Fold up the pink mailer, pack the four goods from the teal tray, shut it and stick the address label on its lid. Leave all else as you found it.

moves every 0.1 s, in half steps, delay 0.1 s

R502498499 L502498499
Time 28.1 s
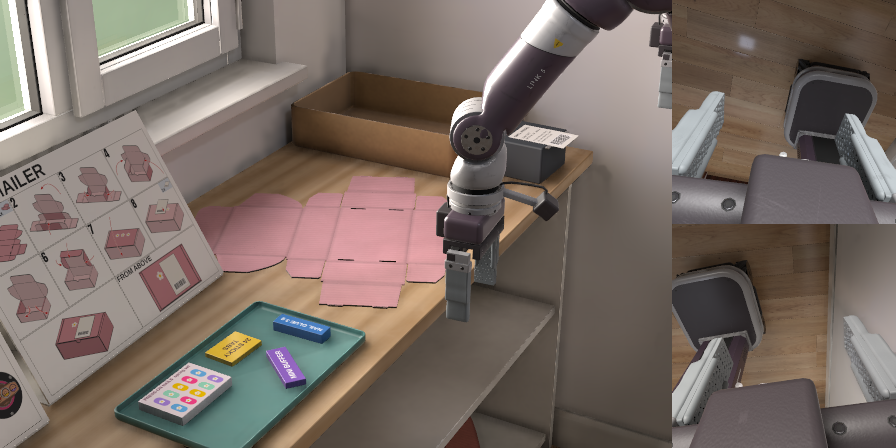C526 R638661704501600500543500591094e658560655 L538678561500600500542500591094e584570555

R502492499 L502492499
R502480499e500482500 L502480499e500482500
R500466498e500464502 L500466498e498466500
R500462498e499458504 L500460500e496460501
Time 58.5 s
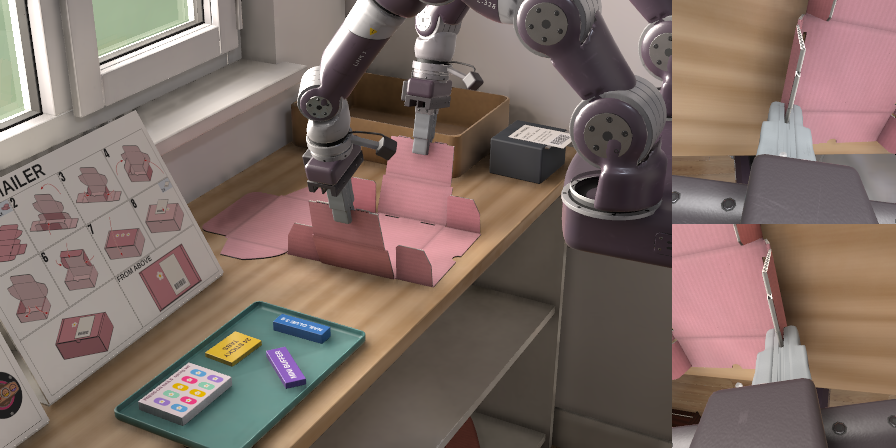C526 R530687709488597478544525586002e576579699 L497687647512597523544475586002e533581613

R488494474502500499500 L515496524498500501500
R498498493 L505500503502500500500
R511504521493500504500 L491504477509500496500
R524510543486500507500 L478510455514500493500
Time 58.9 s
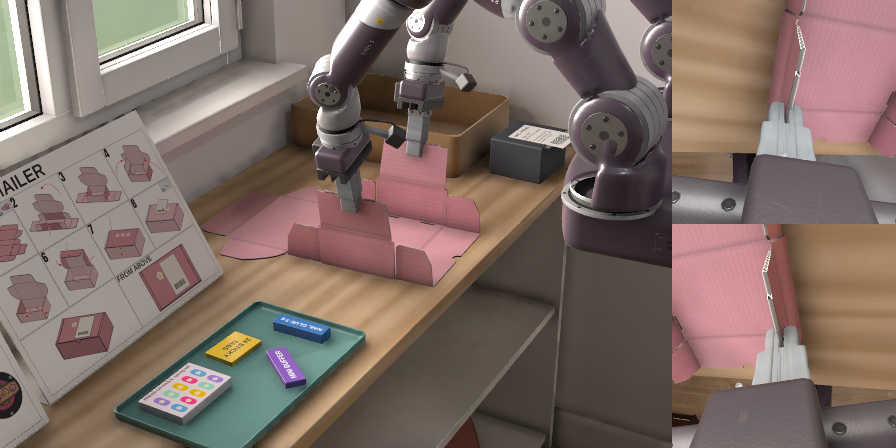C526 R528686706489597479544524587002e575579699 L499687650511597522544475586002e533581614

R530520553481502510500 L472520446516500492500
R529526550483502510500 L476526449516500492500
R520522536486500507500 L482522463514500493500
R512512519491500504533 L491512479509500496533
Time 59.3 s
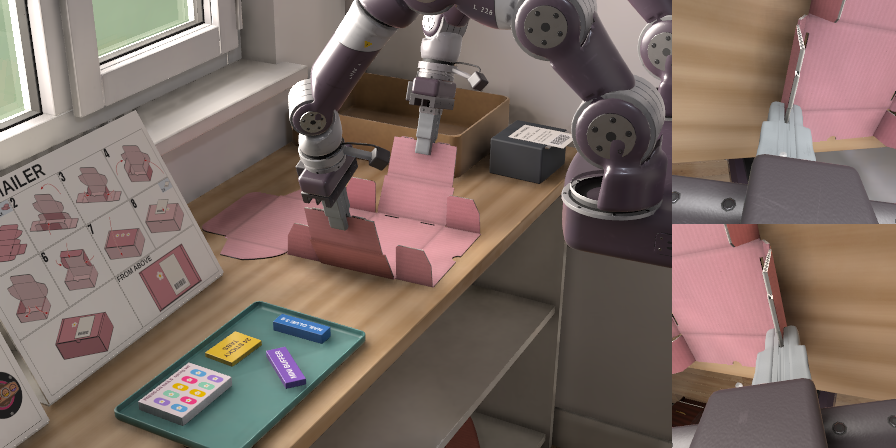C526 R533691716483593467542537583002e578585710 L493691640517593533542463583002e526586605

R506504508 L496504491504500499500
hold
hold
R502490500 L501490496
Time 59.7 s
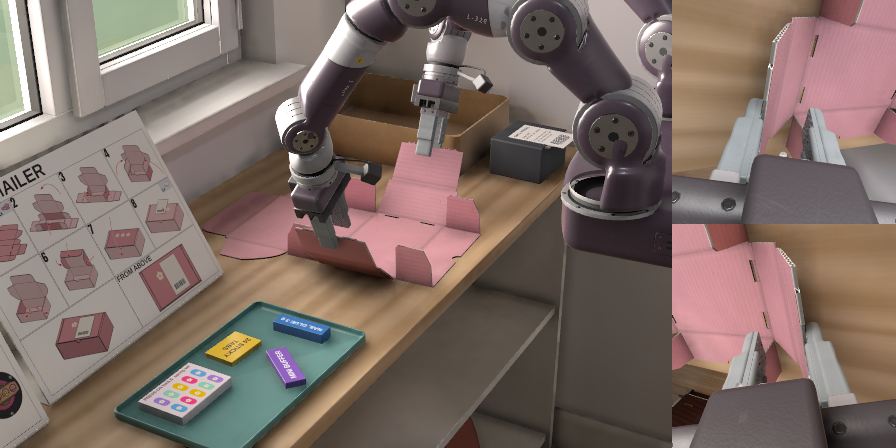C526 R534692718482592464542540582035e579586711 L493692638518592536542460581035e525587604

R508454510507500498500 L495454486493500502500
R512422519512500495500 L491422479488500505500
R511436515510500494500 L496436483490500506500
R505472503505500497500 L500472492
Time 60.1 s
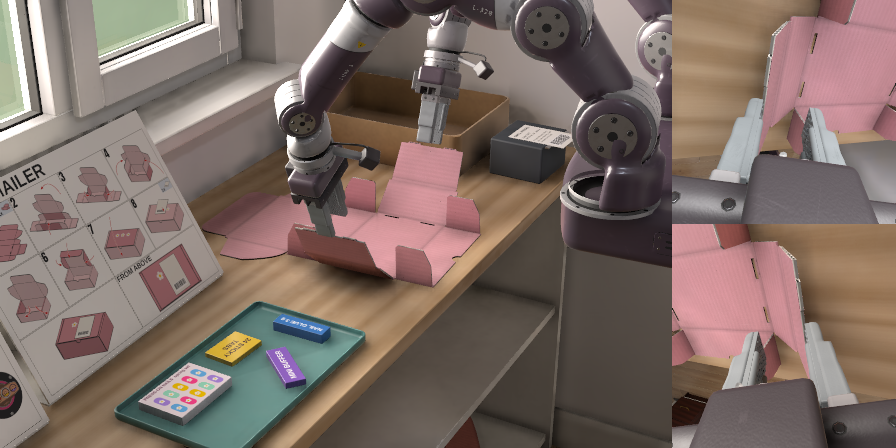C526 R536682721484594469542535583035e582578708 L491682635516594531543465583035e530579603

R500496500
hold
hold
hold
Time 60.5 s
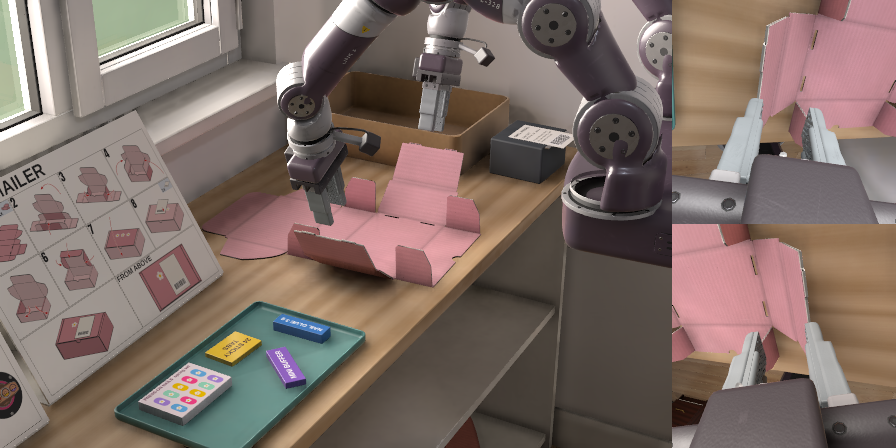C526 R536681721485594470543534584035e582578708 L491681635516594530543466584035e530579603

L504496499
R502496499
hold
L502498499
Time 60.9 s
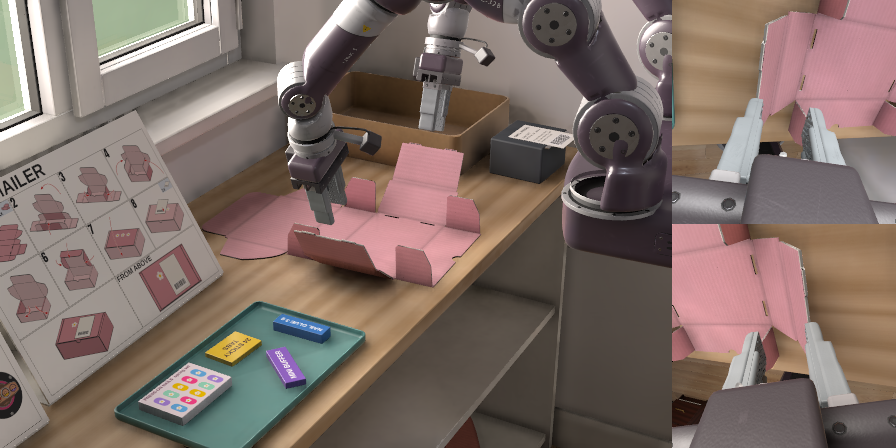C526 R536680721484594470543534584035e583578707 L491681635516594530543466584035e530579603

hold
hold
R504502468509472504513 L522502510498528510509
R505504439519444507526 L543504519495556519519
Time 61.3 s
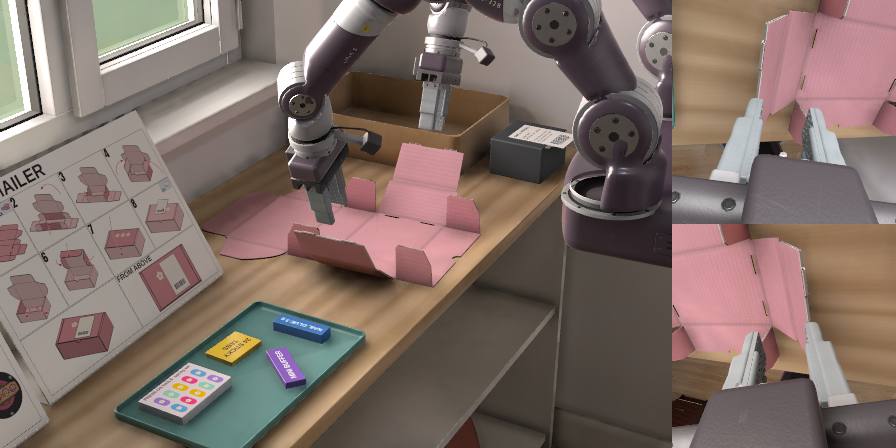C526 R536680719486595471536532587048e582577706 L493681636515595528549468581044e531578604

R506504425523432508500 L554504522494568525500
R506504425525430508511 L554504522494570525508
R504510425521432507500 L552510521493568521500
R503518420517430504508 L551516519494568517506
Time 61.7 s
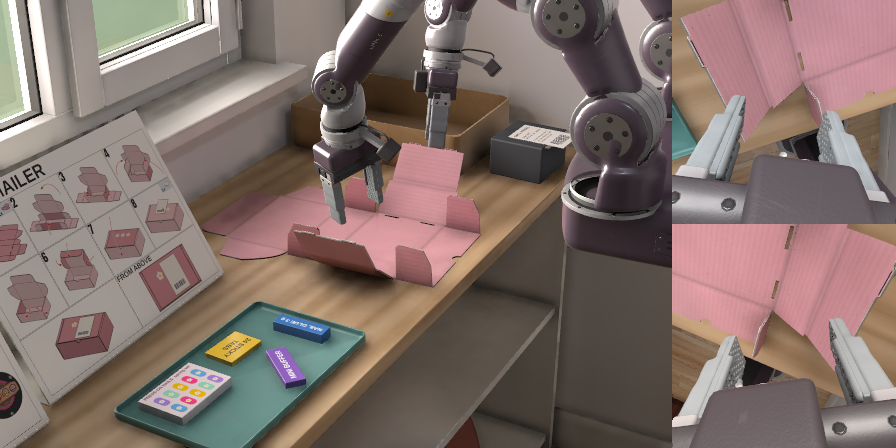C526 R537682703492598482487517598072e580573694 L504683641510598517587483547062e539575610

R503532414514430501500 L551528511493570511500
R504544408513428499507 L550538504490572506506
R503552404509428496500 L551544500491574502500
R503552404509428496507 L549544500491572502506
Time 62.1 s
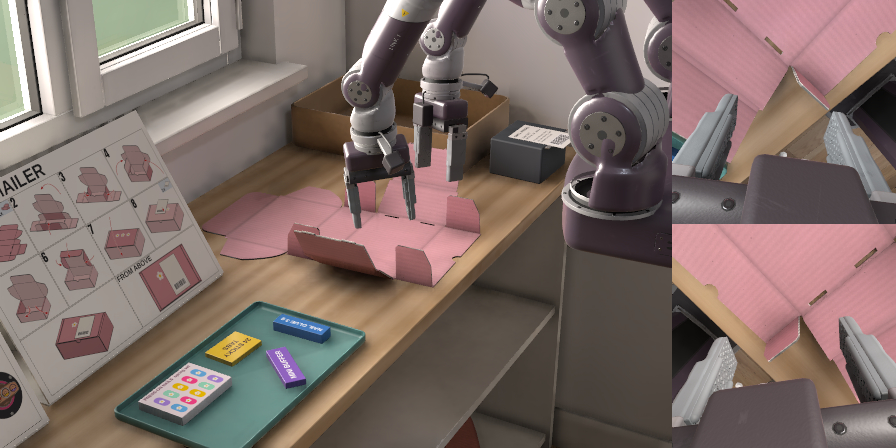C526 R537691685500599489440508579087e574577682 L514690642511599506599489498074e541577616

R505552404509428496500 L549544500491572502500
R505548413507434498500 L545542501491566504500
R503530445504458499500 L529524501495542503500
R501510480 L512508501
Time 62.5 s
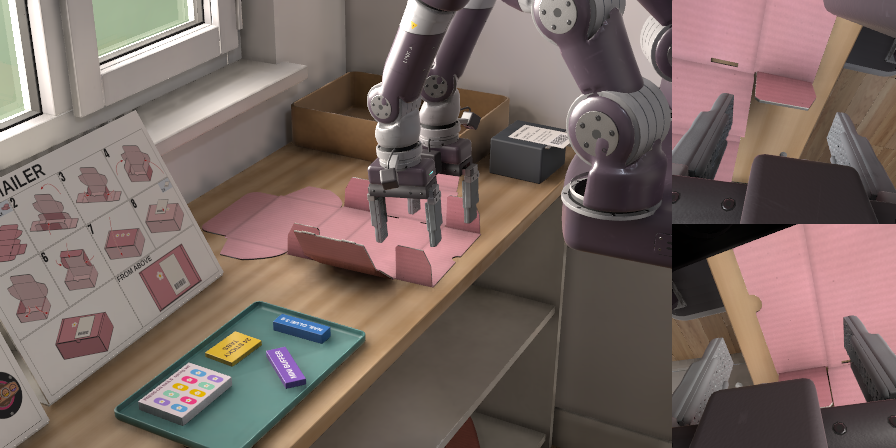C526 R537701668506600497411507546094e568583670 L522699643509599495589490455080e543582623

hold
hold
hold
R502498499 L502498499500500500500
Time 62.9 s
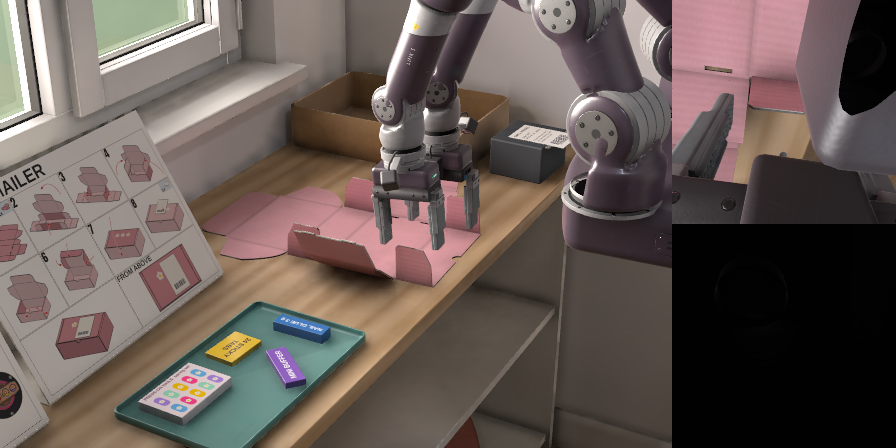C526 R537701668506600497411506545094e568583670 L522699643509599495589490455080e543582623

R502510499500500500500 L502508499
R502534500 L502526500
R501552502 L501540502
R501560504 L501546502
R501550502500500500500 L504538501
